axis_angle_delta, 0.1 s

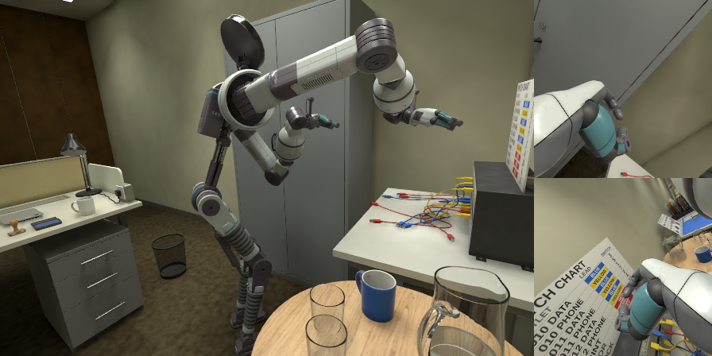R 737 -596 1157, 66 -67 -34, -71 -70 0, 7, tips 24 39 133, 26 78 135, 9 54 93. L 534 -139 1159, 85 -40 -34, -42 -91 0, 7, tips 24 -39 133, 27 -78 135, 9 -54 93. Base. Camera -283 -1259 1251, 34 91 -24, 93 -36 -7

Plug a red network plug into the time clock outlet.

right position: 0.0 -0.1 0.0; rotation: 0.59 -0.46 0.66 0.1; gripper: 0.7; thumb: 0.0 0.0 0.0; index: 0.0 0.0 0.0; middle: 0.0 0.0 -0.1
left position: 0.0 0.0 0.0; gripper: 0.7; thumb: 0.0 0.0 0.0; index: 0.0 0.0 0.0; middle: 0.0 0.0 0.0
base: 0.4 0.1 -3.8
